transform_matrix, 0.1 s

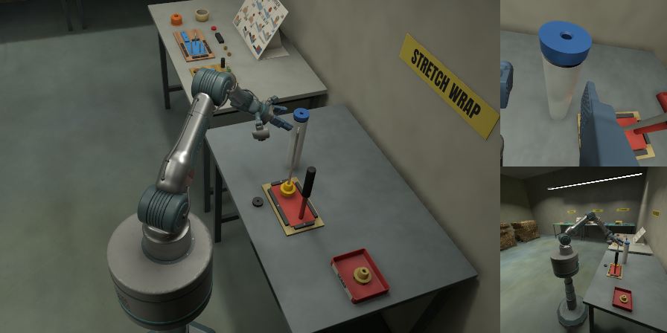R 741 205 294, 69 -45 -56, -55 -83 -1, 85. Base. Camera -344 -797 1551, 46 52 -72, 79 -61 6
matrix: 0.464 -0.551 0.694 0.741 -0.312 -0.834 -0.455 0.205 0.829 -0.005 -0.559 0.294; gripper: 0.085
base: 0.000 0.000 0.000

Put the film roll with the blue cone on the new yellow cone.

matrix: 0.463 -0.550 0.695 0.774 -0.311 -0.835 -0.454 0.190 0.830 -0.006 -0.558 0.276
